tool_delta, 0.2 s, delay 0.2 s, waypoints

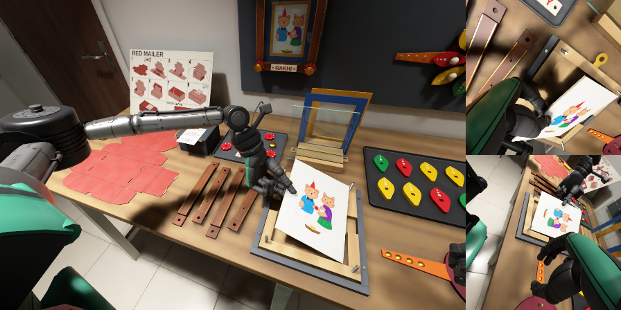R 344 362 86, 0 100 0, -77 0 64, 35, tips 15 22 124, 24 72 125, 7 72 125, -10 40 66, -21 39 60. L 109 398 300, 74 38 -56, 29 -92 -25, 0, tips 15 -41 124, 21 -53 125, 9 -53 124, -10 -43 56, -22 -42 51. Base. Head 30 35. Camera 482, -5 67 74, 100 7 0

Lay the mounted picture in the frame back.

R500500500500499500500t500499500i500500500m500499500r500500501l500500500 L497490508502500491501t503472486i499514493m496513493r500500500l501500501 B500500500 E500500
